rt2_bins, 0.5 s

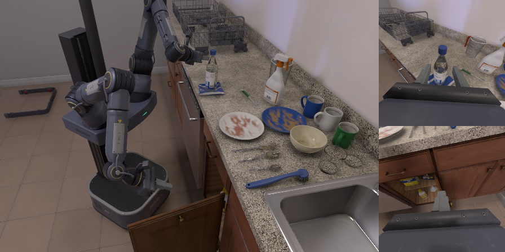R 587 -283 748, 61 55 -57, 63 -77 -6, 0. L 393 299 1025, 10 91 -39, 99 -11 0, 54. Camera 989 -775 1555, -41 66 -62, 85 53 0

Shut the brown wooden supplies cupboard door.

0 144 112 85 87 126 187 255 128 128 128 128 128 128 129
